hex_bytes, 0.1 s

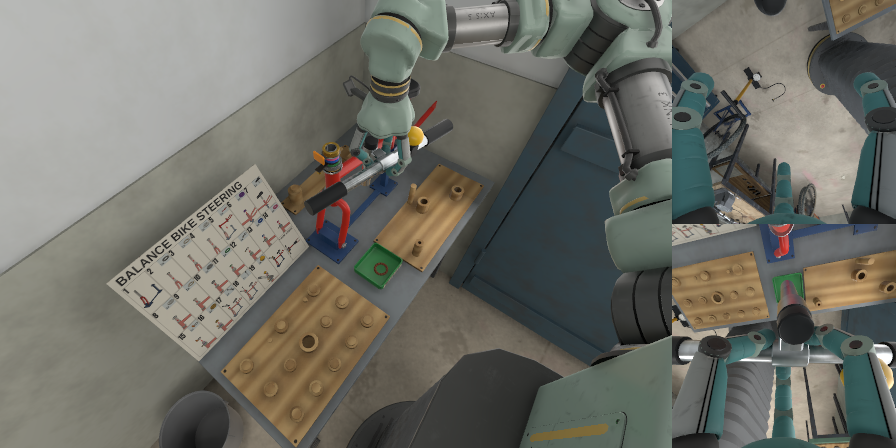R 70 476 468, -1 100 -1, 98 1 20, 31, tips 0 -19 145, 22 14 145, -23 12 146. L -306 303 -157, 0 100 0, 57 0 82, 142, tips 0 82 147, 71 -41 147, -71 -41 147. Base. Camera 897, -3 82 57, 100 3 0

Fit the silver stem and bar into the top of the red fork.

8297AA7A581A7E08E3E327F37F8806800800800800800800800800800800800800000800800800800800800800800800800800800
